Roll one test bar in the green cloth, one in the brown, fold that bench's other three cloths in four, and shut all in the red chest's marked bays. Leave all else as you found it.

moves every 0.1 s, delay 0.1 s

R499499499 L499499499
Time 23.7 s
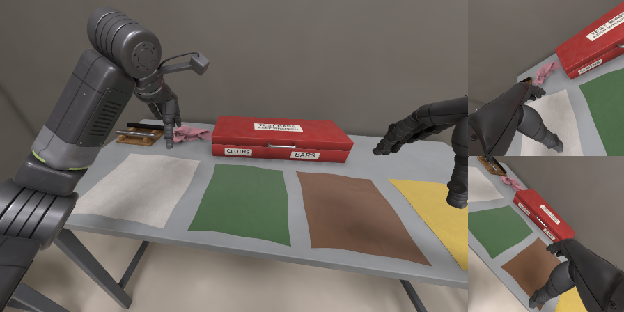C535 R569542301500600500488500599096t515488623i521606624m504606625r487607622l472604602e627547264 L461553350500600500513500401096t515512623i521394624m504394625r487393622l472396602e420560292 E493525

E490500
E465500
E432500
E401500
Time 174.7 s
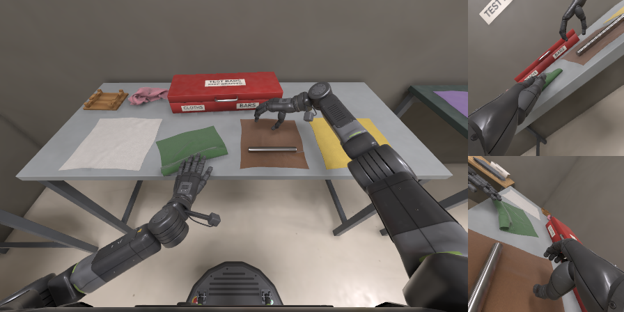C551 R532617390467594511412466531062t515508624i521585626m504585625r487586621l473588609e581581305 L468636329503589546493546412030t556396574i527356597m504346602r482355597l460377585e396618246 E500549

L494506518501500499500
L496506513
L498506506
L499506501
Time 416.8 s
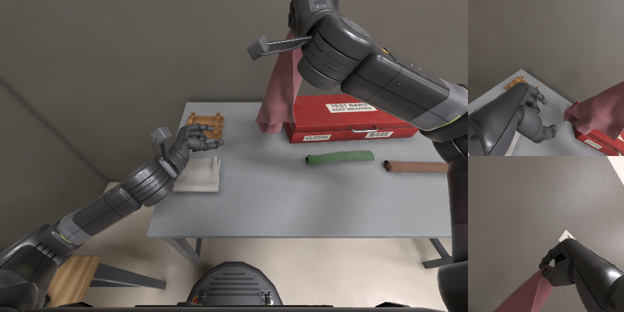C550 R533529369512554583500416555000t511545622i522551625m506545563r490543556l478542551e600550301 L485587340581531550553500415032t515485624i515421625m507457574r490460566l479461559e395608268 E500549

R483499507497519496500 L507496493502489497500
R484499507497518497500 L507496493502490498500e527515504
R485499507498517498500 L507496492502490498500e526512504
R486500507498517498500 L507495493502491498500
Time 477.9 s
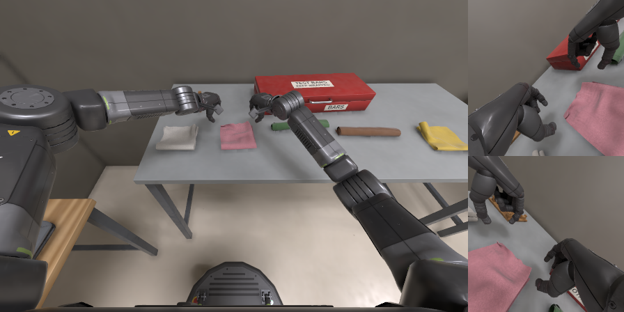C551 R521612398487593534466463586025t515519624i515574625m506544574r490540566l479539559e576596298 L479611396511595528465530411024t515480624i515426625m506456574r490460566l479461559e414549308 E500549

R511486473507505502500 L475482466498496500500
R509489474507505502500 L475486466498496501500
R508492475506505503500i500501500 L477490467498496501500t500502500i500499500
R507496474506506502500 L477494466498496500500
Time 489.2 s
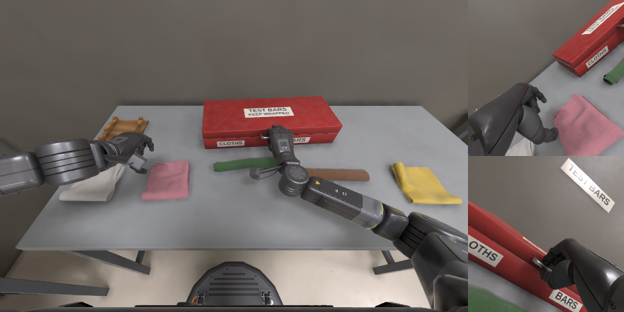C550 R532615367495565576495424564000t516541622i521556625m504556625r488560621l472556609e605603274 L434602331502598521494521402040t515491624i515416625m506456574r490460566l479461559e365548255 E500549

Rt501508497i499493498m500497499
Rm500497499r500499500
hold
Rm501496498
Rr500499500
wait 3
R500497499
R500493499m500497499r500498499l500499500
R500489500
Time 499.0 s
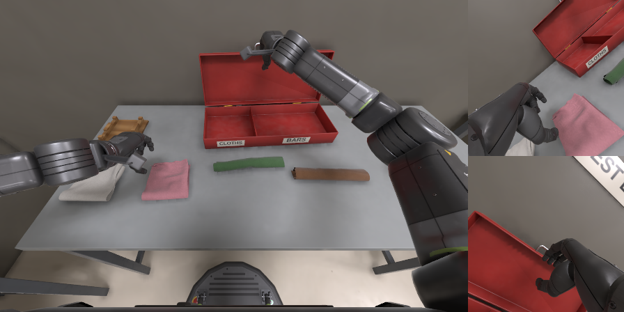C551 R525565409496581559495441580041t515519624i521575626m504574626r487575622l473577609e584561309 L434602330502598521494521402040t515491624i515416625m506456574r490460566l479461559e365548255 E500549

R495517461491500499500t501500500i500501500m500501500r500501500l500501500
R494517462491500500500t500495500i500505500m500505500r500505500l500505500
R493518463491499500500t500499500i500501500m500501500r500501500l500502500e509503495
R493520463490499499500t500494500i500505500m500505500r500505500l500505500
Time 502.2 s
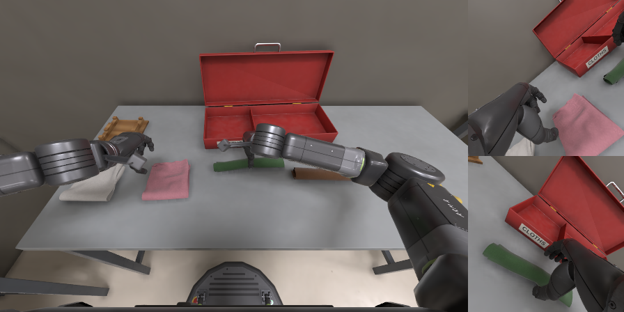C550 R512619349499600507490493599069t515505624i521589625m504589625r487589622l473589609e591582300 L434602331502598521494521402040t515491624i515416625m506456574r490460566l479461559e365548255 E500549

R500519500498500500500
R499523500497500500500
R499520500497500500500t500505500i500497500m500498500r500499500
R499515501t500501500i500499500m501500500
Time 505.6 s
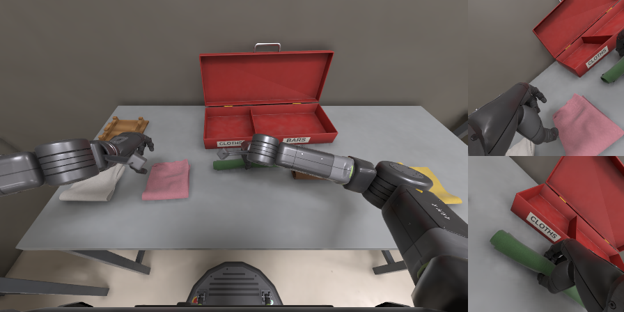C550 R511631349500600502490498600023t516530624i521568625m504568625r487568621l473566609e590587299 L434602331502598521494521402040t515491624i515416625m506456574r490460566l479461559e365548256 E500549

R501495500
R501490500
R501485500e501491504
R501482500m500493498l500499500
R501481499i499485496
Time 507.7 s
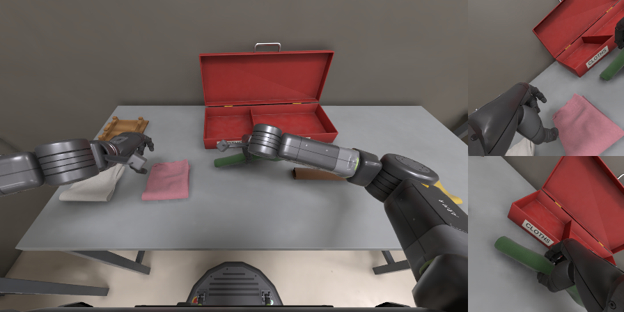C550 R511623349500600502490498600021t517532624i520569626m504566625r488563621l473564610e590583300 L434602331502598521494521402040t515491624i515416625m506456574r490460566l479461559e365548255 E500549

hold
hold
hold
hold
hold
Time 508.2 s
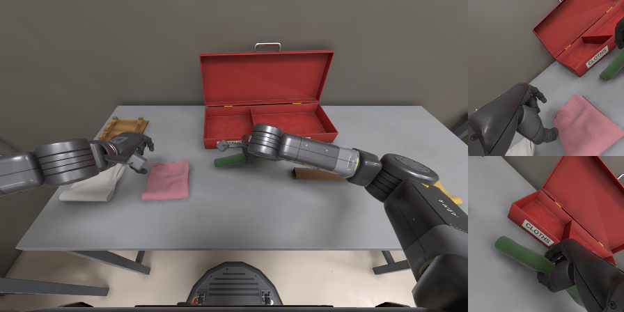C550 R511623349500600502490498600020t517532624i520569626m504566625r488563621l473564610e590583300 L434602331502598521494521402040t515491624i515416625m506456574r490460566l479461559e365548255 E500549

hold
hold
hold
hold
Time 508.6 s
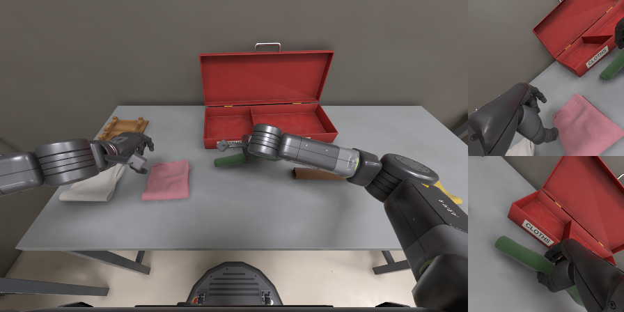C550 R511623349500600502490498600020t517532624i520569626m504566625r488563621l473564610e590583300 L434602331502598521494521402040t515491624i515416625m506456574r490460566l479461559e365548255 E500549

hold
hold
hold
hold
hold
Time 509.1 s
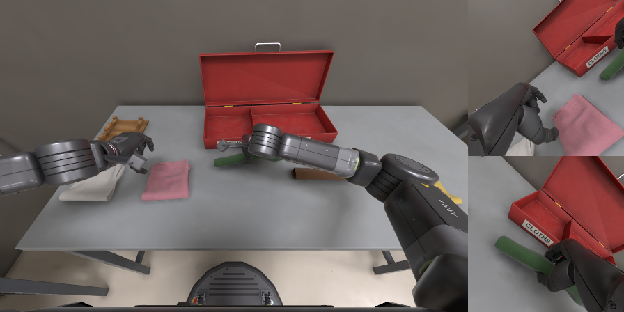C550 R511623349500600502490498600020t517533624i520569626m504566625r488563621l473564610e590583300 L434602331502598521494521402040t515491624i515416625m506456574r490460566l479461559e365548255 E500549

Rr500499500
hold
hold
Rr500498500
hold
hold
Rr500498499
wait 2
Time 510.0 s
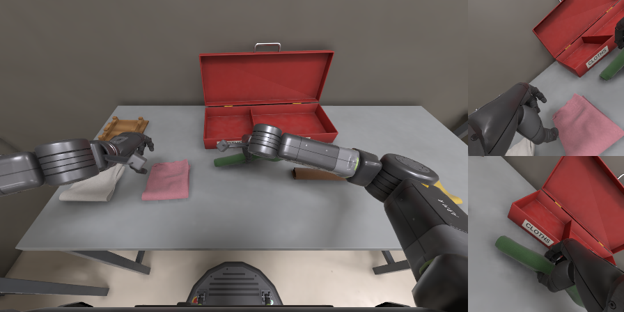C550 R511623349500600502490498600020t517533624i520569626m504565625r487562621l473564610e590583300 L434602331502598521494521402040t515491624i515416625m506456574r490460566l479461559e365548255 E500549

hold
hold
hold
hold
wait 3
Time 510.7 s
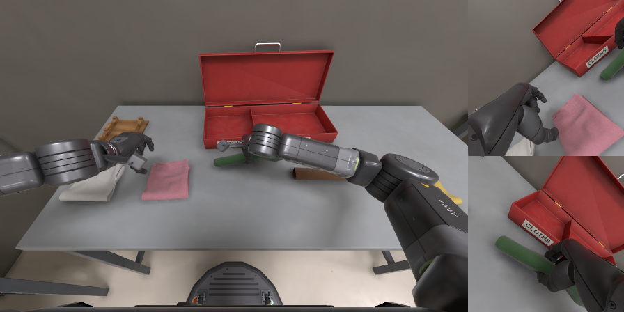C550 R511623349500600502490498600020t517533624i520569626m504565625r487562621l473564610e590583300 L434602331502598521494521402040t515491624i515416625m506456574r490460566l479461559e365548255 E500549

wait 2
R501496499500500502500
R502495499500500504500
R503494499500500507500
R504494499499499510500
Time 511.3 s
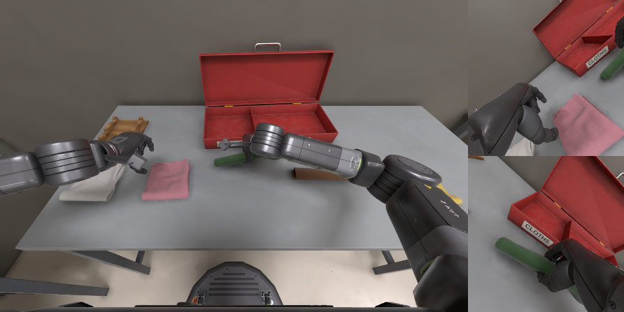C550 R511623349496600501490498600019t517533623i520569626m504565624r487562621l473564610e591583299 L434602331502598521494521402040t515491624i515416625m506456574r490460566l479461559e365548255 E500549

R504494499499499511500
R504493499499500510500
R503494499500500508500
R503495499500500506500
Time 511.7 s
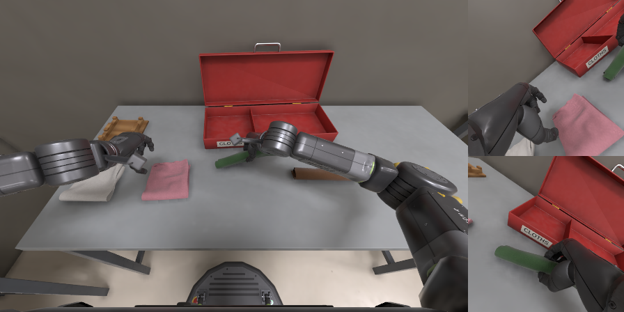C550 R512621349481598500490499599018t516534623i520569626m504564624r488561620l473564610e596585295 L434602331502598521494521402040t515491624i515416625m506456574r490460566l479461559e365548255 E500549

Ri500483495
hold
hold
hold
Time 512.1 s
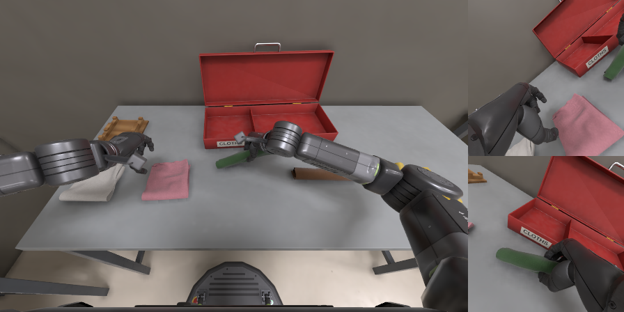C550 R512621349478598499490498599017t516534623i520569626m504563624r488561620l473563610e598585294 L434602331502598521494521402040t515491624i515416625m506456574r490460566l479461559e365548255 E500549

R500497498500499501500
hold
hold
hold
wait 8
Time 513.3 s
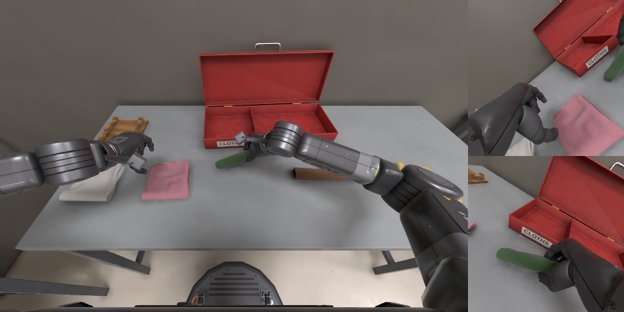C550 R512621349478597499489498599017t516534623i521569626m504563624r488561620l473563610e598586294 L434602331502598521494521402040t515491624i515416625m506456574r490460566l479461559e365548255 E500549

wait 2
R500499498500500499500
R500502497501500498500
R499505495501500496500i500482495
R498506494501500495500
R498507495501500495500m500496499
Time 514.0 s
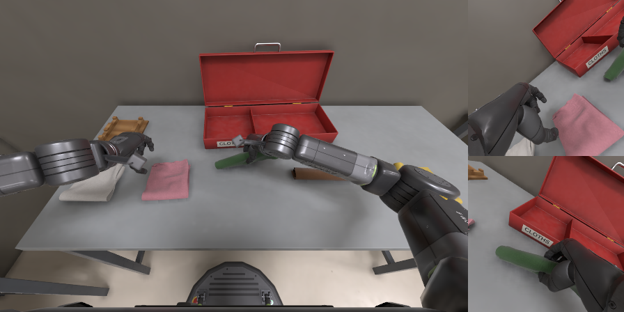C550 R512623348481598500489498599017t516535623i521569626m504563624r488561620l473563610e597586294 L434602331502598521494521402040t515491624i515416625m506456574r490460566l479461559e365548255 E500549

R499508496501500495500t502521492l500499499
R500507497500500496500e495500504
R500505498500500497500e495498504
R500505498500500497500l500498500
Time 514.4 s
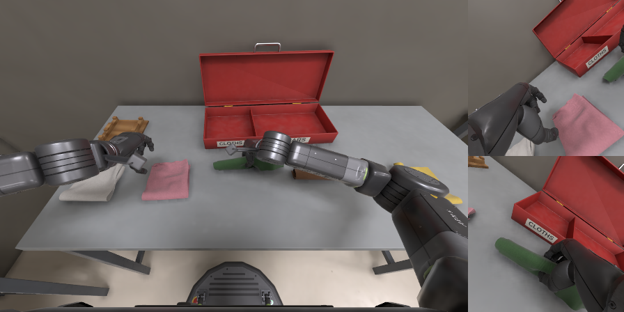C550 R511627347488599500489498599016t516535623i521567626m504563624r488561620l472564609e595587295 L434602331502598521494521402040t515491624i515416625m506456574r490460566l479461559e365548255 E500549

R500505498501500497500t501519493i499485496
R501504498501500497500t501514495i499488497m500498499r500500501l501497500
R501503499t500512496i500489497m500499499r500501501
R501501499500501499500t500507498i500493498m500501500r500502500l501500500
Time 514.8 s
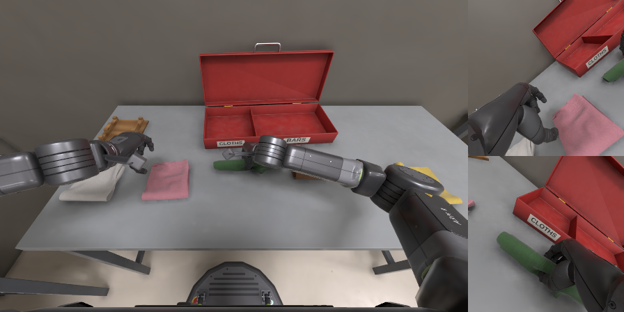C550 R511630346492600501489498599014t516535623i521566625m504562624r488561621l471565610e593588296 L434602331502598521494521402040t515491624i515416625m506456574r490460566l479461559e365548255 E500549

Rt499497500i500499499m500504501r500506500l501504500
Rt499490501i500503500m500506501r500508500l501507499
Rt499490501i500503500m500506501l500507499
R501498499t499493500l500504500
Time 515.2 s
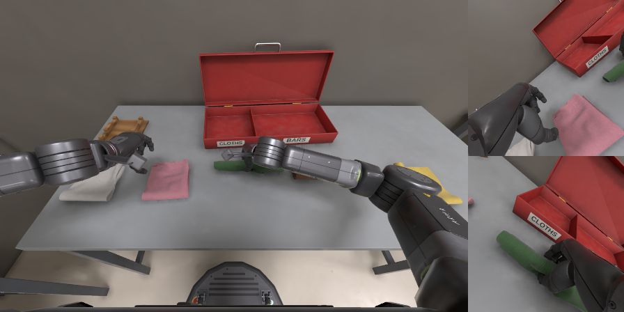C550 R511631346493600501490498599025t515528624i521569625m504567625r487567621l473568610e593588296 L434602331502598521494521402040t515491624i515416625m506456574r490460566l479461559e365548255 E500549

Rt500497500
Rt501500500
Rt500498500i500503500m500502500r500503500l500503500
Rt500495500i500506500m500506500r500506500l500506500
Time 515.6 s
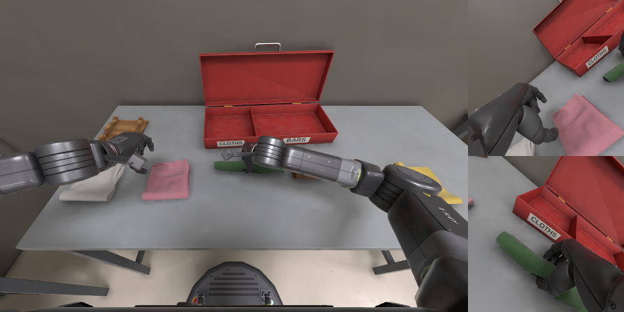C550 R511630346493600501490498599033t515523624i521570625m504570625r487570621l473572610e593588296 L434602331502598521494521402040t515491624i515416625m506456574r490460566l479461559e365548255 E500549

Rr500506500
hold
hold
hold
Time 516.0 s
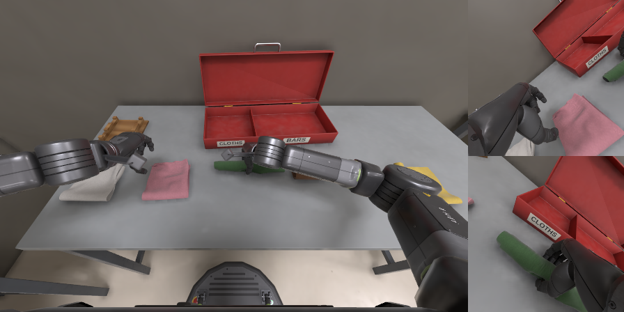C550 R511631346493600501490498599043t515518624i521576625m504576625r487576621l473578610e593588296 L434602331502598521494521402040t515491624i515416625m506456574r490460566l479461559e365548255 E500549

Rt500498500i500502500m500502500r500502500l500502500
Rt500493500i500506500m500506500r500506500l500506500
Ri500506500l500506500
hold
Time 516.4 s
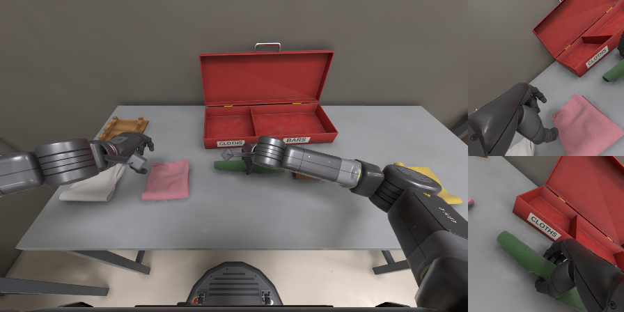C550 R511631346493600501490498599048t515516624i521578625m504579626r487579621l472581610e593588296 L434602331502598521494521402040t515491624i515416625m506456574r490460566l479461559e365548255 E500549

hold
hold
hold
hold
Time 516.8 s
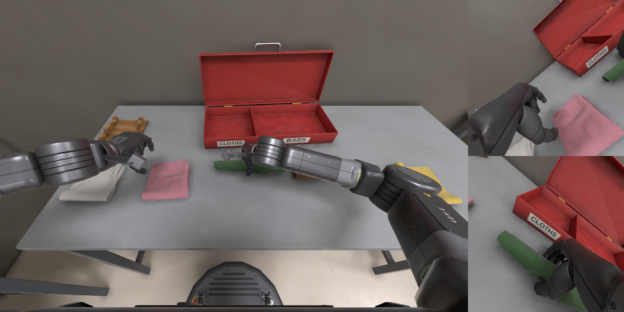C550 R511631346493600501490498599056t515511624i521582625m504582625r487582621l472585610e593588296 L434602331502598521494521402040t515491624i515416625m506456574r490460566l479461559e365548255 E500549

hold
hold
hold
hold
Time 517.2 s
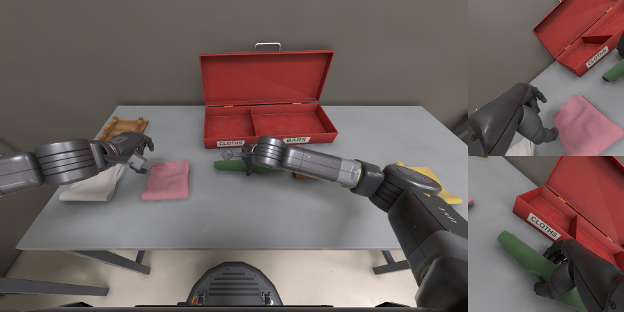C550 R511631346493600501490498599056t515511624i521582625m504582625r487582621l472585610e593588296 L434602331502598521494521402040t515491624i515416625m506456574r490460566l479461559e365548255 E500549

R501499500
hold
R501499500
hold
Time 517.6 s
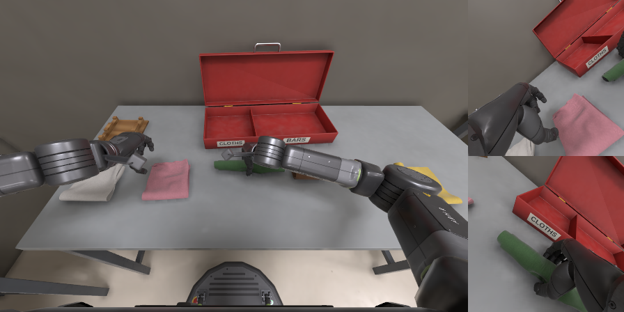C550 R511631346493600501490498599056t515511624i521582625m504582625r487582621l472585610e593588296 L434602331502598521494521402040t515491624i515416625m506456574r490460566l479461559e365548255 E500549

hold
L502500500501501500500t500499500
L504501502501503500500t500498500i500502500
R500499499500501500500 L507502503502506500500
R499499500500502500500 L510503505504509500500t500498500
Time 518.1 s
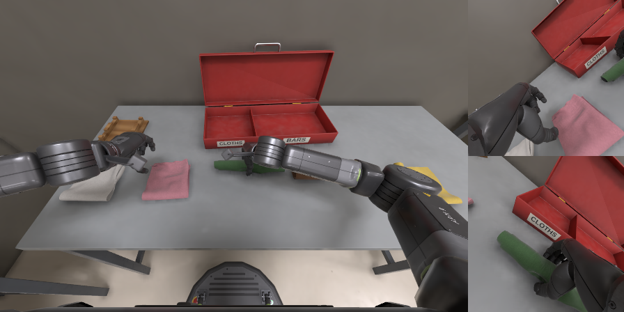C550 R511631346493600501490498599056t515511624i521582625m504582625r487582621l472585610e593588296 L435602331502598522491522403038t515490624i515417625m506456574r490460566l479461559e365548256 E500549

R499500500500502500500 L512505506505512499500t500496500i500505500m500500499r500500499
R499500500500503500500 L514506508505514499500t500498500i500502500m500501500r500500501
R499499499500503500500 L515507509506515498500t500497500i500503500r499500500
R499499499500503500500 L516507509506516498500t500494500i500506500m500500497r500500498l500499498
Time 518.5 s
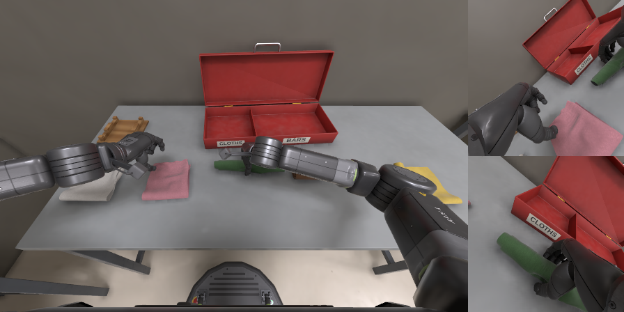C550 R510631347493600501494498600056t515511624i521582625m504582625r487582621l472585610e591589297 L441605335508596528473529408033t515487624i515421625m506457574r490460566l479461559e365549257 E500549

R498499500500503500500 L517508509506518497500t500499500i500501500m500499500r500500499l501500500
R498500500500503500500 L517508509507518496500t500499500m500500501r500500501l500500501
L516508509507517496500t500501500
R500499499500502500500 L516508508506517496500
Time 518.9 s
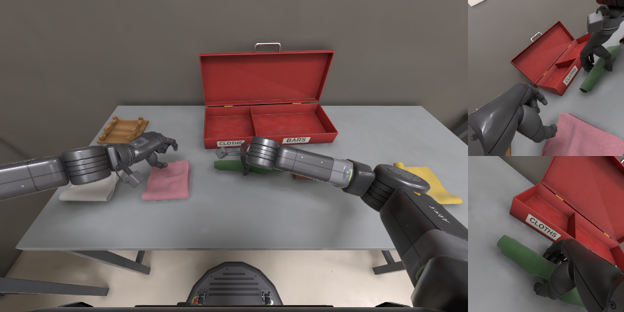C550 R509631347493600501498499600056t515511624i521582625m504582625r487582621l472585610e589589298 L448609339520592533452539421030t515484624i515422625m506456574r490460566l479461559e366551259 E500549

R500499499 L516507507505516496500t500496500i500505500m500500499r500500499l500500499
Rt500502500r500499500l500498500 L514507506504515496500t500499500i500502500m500499500r501500500l501500500
Ri500498500m500498500 L513506505504515496500t500496500i500503500m500500499l501500500
Rt500503500i500497500m500497500r500497500 L513506504504515496500t500499500i500500501m500500501
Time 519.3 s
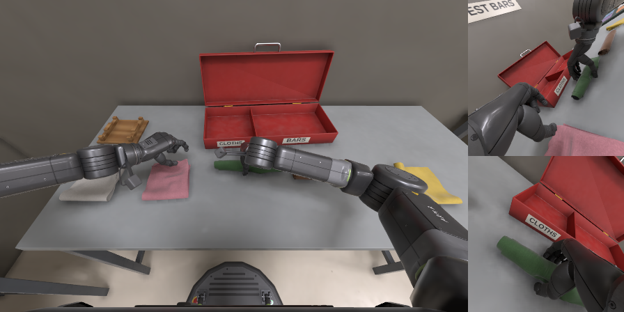C550 R509631346493600501500499600055t515512624i521582625m504582625r487582621l473583610e588590298 L455613343533588533437547438027t515482624i515425625m506456574r490460566l479461559e368553264 E500549

Rt500504500i500498500m500499500l500498500 L512506503503515496500t500500501r499500500
Rt500508500i500497500m500498500r500496500l500496500 L512506503503514496500t500500501i500501500
Rt501509499i500496499 L512505504503515495500t500501500i500500499
Rt500506500i500497500m500497500r500496500l500497500 L512506504503515495500t500499500i500501500
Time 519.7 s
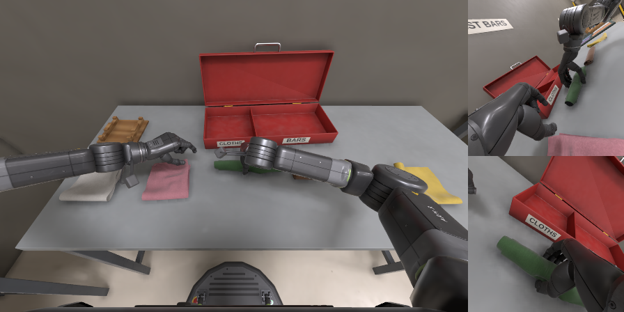C550 R509631346494600501499499600046t515519624i521578625m504580625r487578621l473580610e588589298 L460616344546584528428554456025t515481625i515426626m506456574r490460566l479461559e371554271 E500549

Rt500506499i500496500m500496499r500494500l500495500 L512506504503515495500
Rt500505499i500496500m500496499l500495500 L512505503502514495500t500498500i499500500
Rt500505499i500495500m500496500r500495500l500495500 L512505503501514496500i500501500
Rt500504500m500497500l500496500 L512505503501513496500
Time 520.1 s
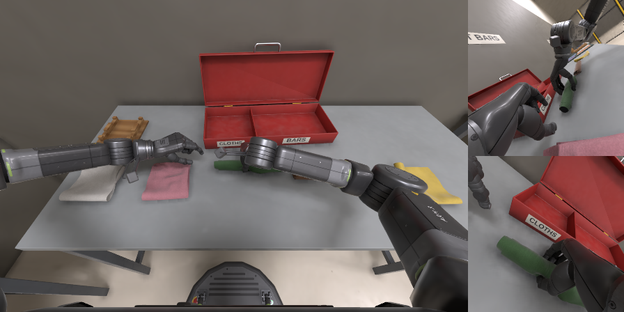C550 R509631346494600501499499600034t515526623i521573625m504575625r487572621l473574610e588589298 L466618346558579520425561474024t515480625i515426626m506456575r490460566l479461560e377556280 E500549

Rt500503500i500497500m500497500r500497500 L512506502501512496500i500501500
Rt500503500i500497500m500497500r500497500l500497500 L512506502501511496500t500498500i500502500
Rt500504500i500497500m500497500r500496500l500497500 L512505502501510497500t500499500
Rt500504499i500497499m500497500r500496500l500497500 L512505501501509497500
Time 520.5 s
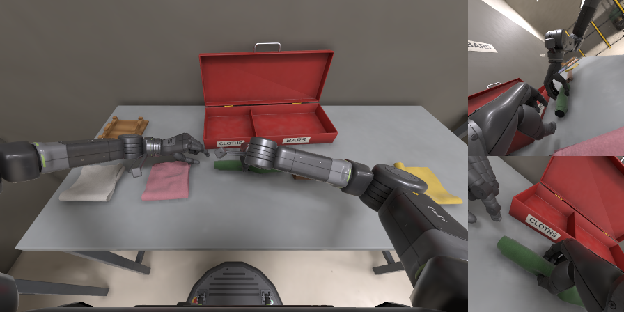C551 R509631346494600501499499600027t516529623i521569625m504571625r487569622l472570610e588589298 L471621347565576509425565489022t515479625i515427626m506456575r490460566l479461560e384560288 E500549

Rt500505499i500496499m500497500r500496500l500497500 L513506500500507498500
Rr500496500 L514507500500506498500
L514506500500506498500
Rt500506499m500499500r500496499l500499500 L513506499500505498500
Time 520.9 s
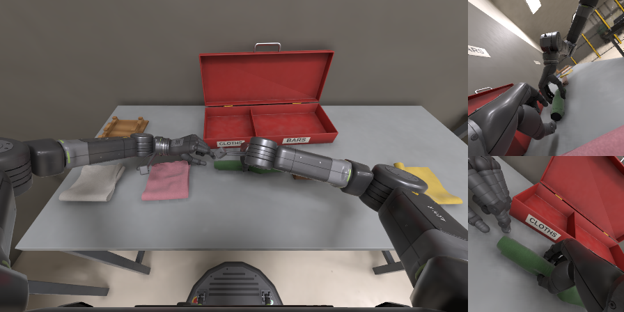C551 R509631346494600501499499600025t515529624i521568625m504568625r487568622l472567610e588589297 L476624347568573502427568497022t515479625i515428626m506456575r490460566l479461560e391564294 E500549

L510504499501504499500
R500499499m500499500l500499500 L507503499
Rt500507499i500496500m500498500l500499500 L504501500500501500500
hold
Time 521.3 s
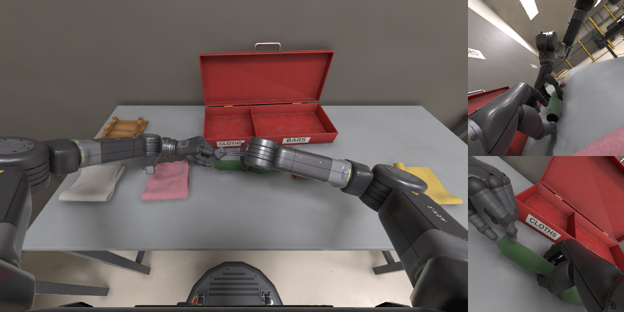C551 R509631346494600501499499600025t515528624i521568625m504568625r487567622l472566610e588589297 L480626347569572499428569501022t515479625i515428626m506456575r490460566l479461560e395567297 E500549

Rt500508498r501496500l500498500
Rt500509498i500495499m500498499r501495500
Rl500498500
hold
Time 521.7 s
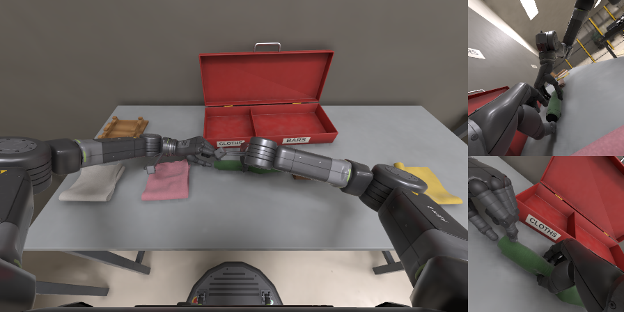C551 R509631346494600501499499600024t515528624i521567625m504567625r488566623l472565610e588589298 L480626347569572499428569501022t515479625i515428626m506456575r490460566l479461560e396567297 E500549

Rr500496499
Rm500498500
L500498498
L500498497
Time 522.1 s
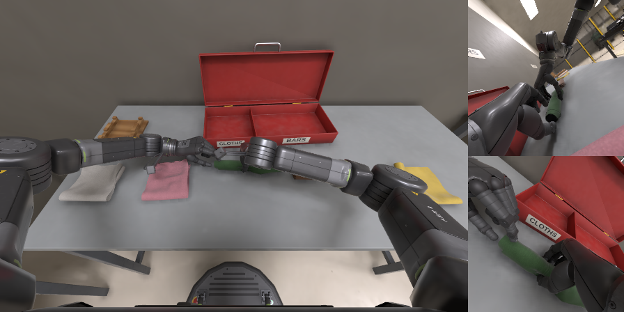C551 R509631346493600501499499600024t515528624i521567625m504566625r487565623l472564610e588590297 L480626347569572499428569501022t515479625i515428626m506456575r490460566l479461560e396567297 E500549

hold
hold
hold
L503499500
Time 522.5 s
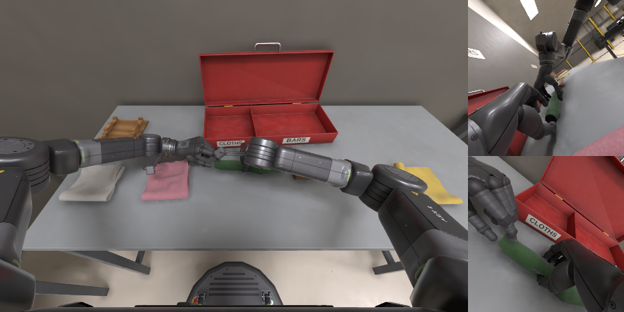C551 R509631346493600501499499600024t515528625i521567625m504566625r487565623l472564610e588590298 L480626347569572499428569501022t515479625i515428626m506456575r490460566l479461560e395567297 E500549

L505499500
L506498499
L506498499
L506499499
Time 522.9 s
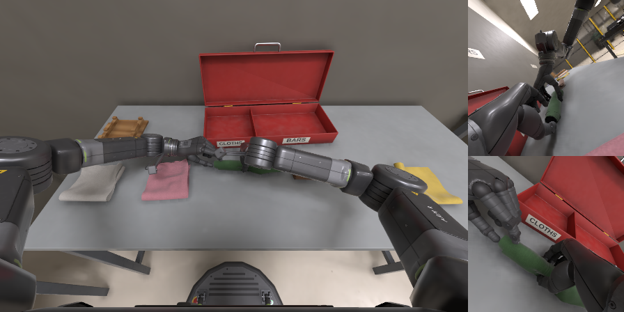C551 R509631346493600501499499600024t515528625i521567625m504566625r487565623l472564610e588590297 L482626347569572499428569501022t515479625i515428626m506456575r490460566l479461560e396567297 E500549

L506499499
L506499499
Rt501510498 L507499499
L507499499
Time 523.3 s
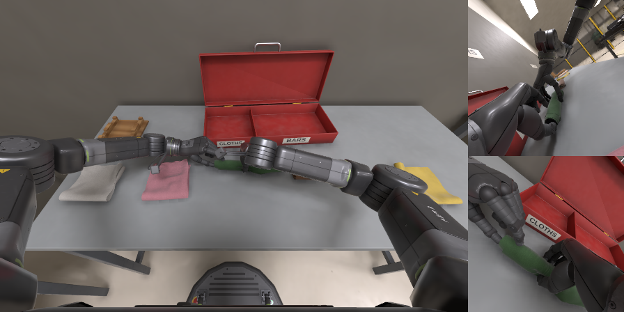C551 R509631346494600501499499600024t515528624i521567625m504566625r487565623l472564610e588590298 L484626347569572499428569501024t515481625i515428626m506456575r490460566l479461560e397567298 E500549

Ri499495499l500499499 L507499499t500497499
Rr500496499 L506499498
hold
L503499498
